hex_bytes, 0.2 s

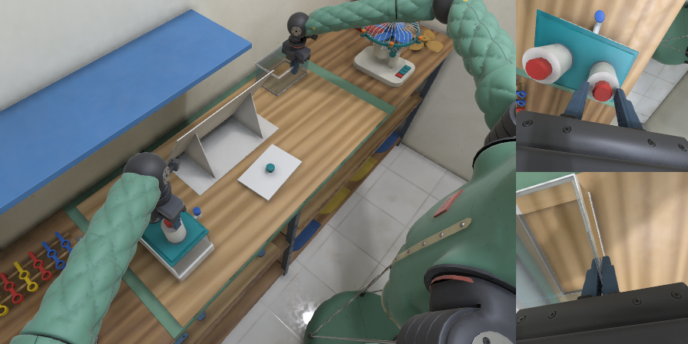R 150 934 1161, 0 100 1, 72 1 -69, 4. L -227 776 386, 0 100 0, 83 0 -55, 40. Base. Camera 1021, 0 82 57, 100 0 0

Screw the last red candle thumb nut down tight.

800800800800800800FF4800800800800800800D8B800800800
